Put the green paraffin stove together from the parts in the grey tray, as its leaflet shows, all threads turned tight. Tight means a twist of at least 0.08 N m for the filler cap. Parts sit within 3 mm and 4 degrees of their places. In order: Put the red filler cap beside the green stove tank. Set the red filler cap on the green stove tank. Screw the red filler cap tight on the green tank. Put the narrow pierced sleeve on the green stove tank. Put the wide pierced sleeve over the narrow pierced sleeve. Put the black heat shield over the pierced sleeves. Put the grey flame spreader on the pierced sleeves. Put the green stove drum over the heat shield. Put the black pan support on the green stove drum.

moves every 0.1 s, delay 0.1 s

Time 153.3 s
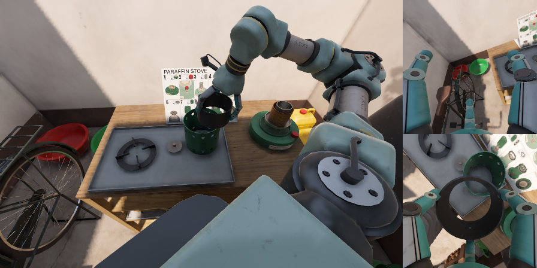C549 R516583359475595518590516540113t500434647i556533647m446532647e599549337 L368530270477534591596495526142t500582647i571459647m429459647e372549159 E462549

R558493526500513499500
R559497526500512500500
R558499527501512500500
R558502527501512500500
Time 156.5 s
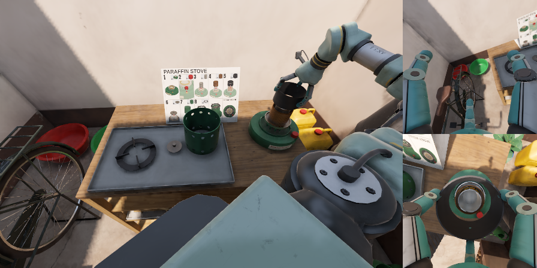C549 R596599397491596528597515480113t500434647i556533647m446532647e618548312 L368530271477535591596495526142t500582647i571459647m429459647e371549160 E462549

R499516498498500500500
R499529498
R500537499i475487500
R500540499
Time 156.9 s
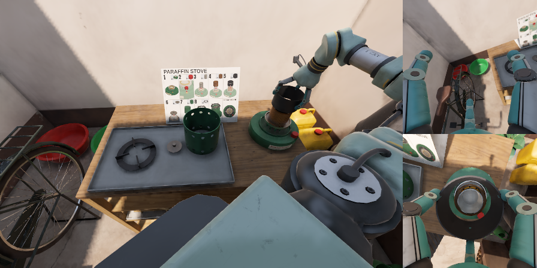C549 R596608397491596526597514480113t500434647i556533647m446532647e618549313 L368530271477535591596495526142t500582647i571459647m429459647e372549160 E462549

R500538498500500500500
R500532498
R500526498e498506505
R500518498e499505504
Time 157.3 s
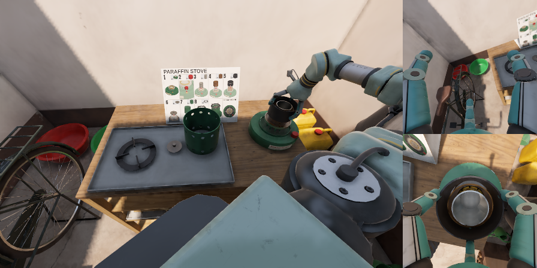C549 R596620397491596526597514480113t500435647i556534647m446532647e617550314 L368530271477535591596495526142t500582647i571459647m429459647e371549160 E462549

R500512498e499504503
R500508499e499501503
R500506499e498501504
R500505498e498501503
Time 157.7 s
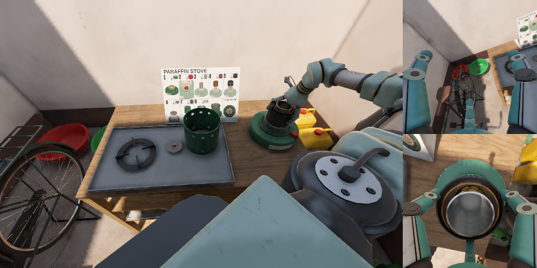C549 R596626397491596526597514480113t500435647i556534647m446532647e617551315 L368530271477535591596495526142t500582647i571459647m429459647e372549160 E462549

R500503498e499501503
Re499501502
hold
hold
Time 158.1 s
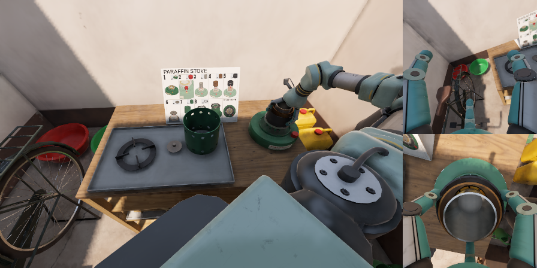C549 R596627397491596526597514480114t500435647i556534647m446532647e617551315 L368530271477535591596495526142t500582647i571459647m429459647e372549160 E462549

Rt500508501i487493502m512494501
R500497499t500499500i499500500m500499500
Rt500498500i501501500m499501500
R500496499t500497500i502501500m498501500
R500489498t500497500i503501500m497502500
R500480498t500493500i507503500m493504500
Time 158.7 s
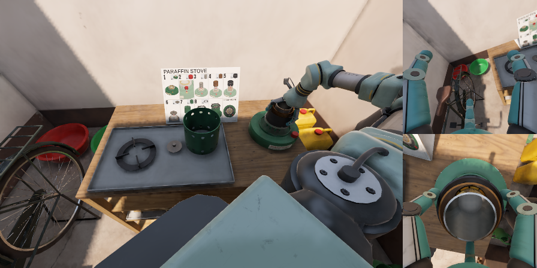C549 R596626397491596526597514480120t500431647i559536647m443534647e617551315 L368530271477535591596495526142t500582647i571459647m429459647e371549160 E462549

R500471498t500493500i507503500m492504500
R500468499i505502500
R500470499i502500500m497501500
R500476499
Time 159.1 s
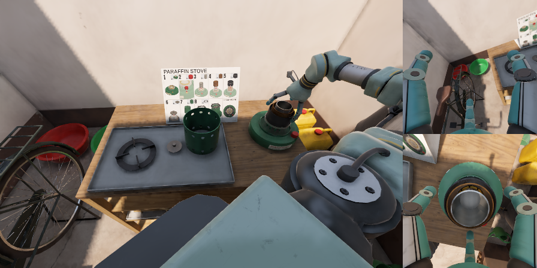C549 R596616397491596526597514480136t500424647i565538647m435538647e618550314 L368530271477535591596495526142t500582647i571459647m429459647e371549160 E462549

R500485499m499500500
hold
hold
hold
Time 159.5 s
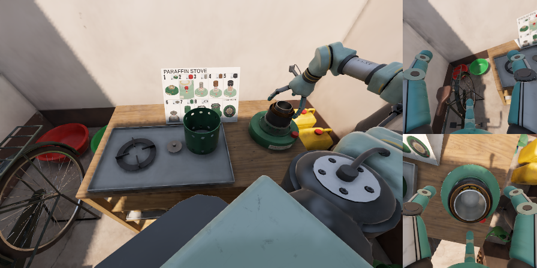C549 R596612397491596526597514480136t500424647i566538647m434538647e618549313 L368530271477535591596495526142t500582647i571459647m429459647e371549160 E462549

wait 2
R494486500500498499500t500509500i493496500m507496500
R488474501499497498500t500512500i490494500m510494500
R476465504499495498500t500511500i490494500m509495500
R466465506498494498500t500506500i490494500m509495500
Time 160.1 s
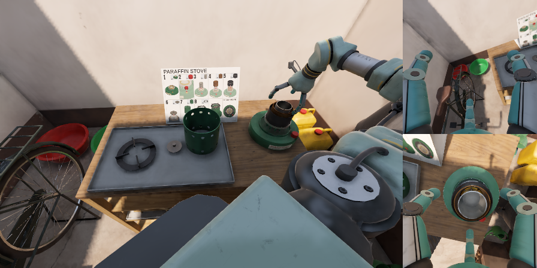C549 R592606398492596525598513483115t500435647i557533647m443533647e616548315 L368530271477535591596495526142t500582647i571459647m429459647e371549160 E462549

R455465509498492498500t500504500i490494500m509495500
R449467510498492497500t500504500i490494500m509495500
R444469509498492497500t500506500i490494500m509495500
R442471507498492497500t500508500i490494500m510494500
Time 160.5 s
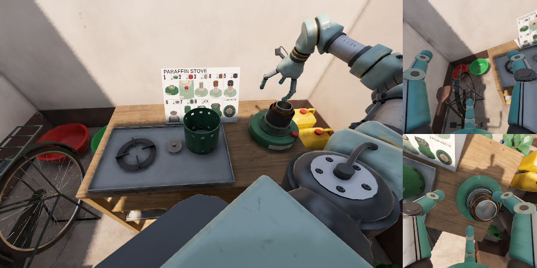C549 R572593402493597521599509494091t500442647i544525647m455526647e609549326 L368530271477535591596495526142t500582647i571459647m429459647e372549160 E462549

R441474505498492497500t500509500i490494500m510494500
R440476503498492497500t500508500i490494500m510494500e463499535 Le501500501
R439479500498492498500t500508500i489494500m510494500e461496533
R438480498498491498500t500510500i489494500m511494500e460492530
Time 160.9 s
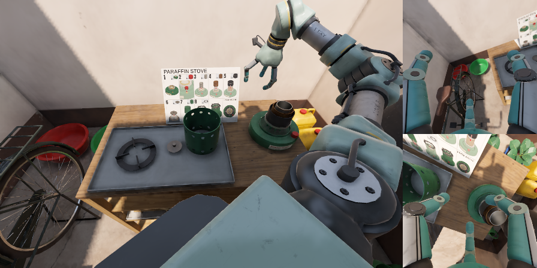C549 R550585403494598518600505504066t500453647i531518647m467519647e597550338 L368531270477535591596495526142t500582647i571459647m429459647e372550159 E462549

R437484495498491498500t500512500i495497500m510494500
R437486492498491498500t500512500i495497500m505497500
R438489489498492498500t500513500m504498500
R438492485497492498500t500503499i494497498m505497498
